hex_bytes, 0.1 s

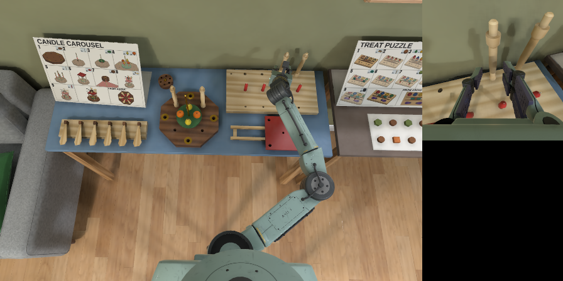R 307 1119 721, 23 58 78, 96 0 -29, 42. Base. Camera 1236, 0 94 33, 100 0 0

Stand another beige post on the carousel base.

7FF803877800800800A70800800800
